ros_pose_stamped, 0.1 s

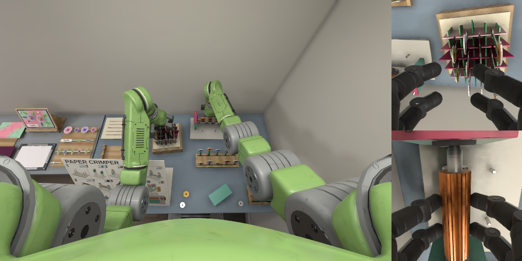R 607 -81 77, 0 0 -100, -100 0 0, 27, tips 18 -22 147, 18 21 147, -18 20 147, -18 -22 147. L 470 149 242, 20 -14 -97, 5 99 -13, 32, tips 18 23 146, 18 -24 147, -18 -24 147, -18 24 146. Base. Head 0 62. Camera 99 1 895, 47 0 -88, 0 -100 0
right_pose: {position: {x: 0.6070, y: -0.0805, z: 0.0774}, orientation: {x: 0.706, y: -0.708, z: 0.000, w: 0.001}}
right_gripper: {position: 0.0266}
right_thumb: {thumb_x: 0.0184, thumb_y: -0.0219, thumb_z: 0.1467}
right_index: {index_x: 0.0184, index_y: 0.0207, index_z: 0.1469}
right_middle: {middle_x: -0.0184, middle_y: 0.0204, middle_z: 0.1470}
right_ring: {ring_x: -0.0184, ring_y: -0.0222, ring_z: 0.1467}
left_pose: {position: {x: 0.4704, y: 0.1491, z: 0.2422}, orientation: {x: 0.017, y: 0.992, z: -0.067, w: 0.102}}
left_gripper: {position: 0.0316}
left_thumb: {thumb_x: 0.0183, thumb_y: 0.0233, thumb_z: 0.1462}
left_index: {index_x: 0.0184, index_y: -0.0243, index_z: 0.1469}
left_middle: {middle_x: -0.0184, middle_y: -0.0240, middle_z: 0.1467}
left_ring: {ring_x: -0.0184, ring_y: 0.0242, ring_z: 0.1463}
base: {forward: 0.0000, left: 0.0000, turn_left: 0.000}
head: {pan: 0.000, tilt: 1.081}

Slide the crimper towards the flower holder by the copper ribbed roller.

right_pose: {position: {x: 0.6068, y: -0.0805, z: 0.0772}, orientation: {x: 0.706, y: -0.708, z: 0.000, w: 0.001}}
right_gripper: {position: 0.0090}
right_thumb: {thumb_x: 0.0184, thumb_y: -0.0039, thumb_z: 0.1397}
right_index: {index_x: 0.0184, index_y: -0.0053, index_z: 0.1349}
right_middle: {middle_x: -0.0184, middle_y: -0.0056, middle_z: 0.1350}
right_ring: {ring_x: -0.0184, ring_y: 0.0038, ring_z: 0.1357}
left_pose: {position: {x: 0.4703, y: 0.1491, z: 0.2421}, orientation: {x: 0.017, y: 0.992, z: -0.067, w: 0.102}}
left_gripper: {position: 0.0319}
left_thumb: {thumb_x: 0.0183, thumb_y: 0.0229, thumb_z: 0.1462}
left_index: {index_x: 0.0184, index_y: -0.0248, index_z: 0.1469}
left_middle: {middle_x: -0.0184, middle_y: -0.0248, middle_z: 0.1464}
left_ring: {ring_x: -0.0184, ring_y: 0.0241, ring_z: 0.1464}
base: {forward: -0.0001, left: -0.0001, turn_left: 0.000}
